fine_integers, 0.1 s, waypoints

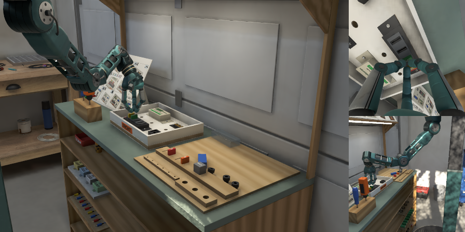R 512 250 929, 0 0 -100, -48 88 0, 7, tips 0 -12 153, 11 6 153, -10 6 153. Base. Camera -148 -1057 1389, 52 79 -32, 83 -56 -1
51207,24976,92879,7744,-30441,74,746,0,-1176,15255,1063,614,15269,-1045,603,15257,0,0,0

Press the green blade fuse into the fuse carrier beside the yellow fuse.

51175,24988,92827,7747,-30440,77,0,0,-635,15247,612,363,15260,-648,305,15253,1,0,3
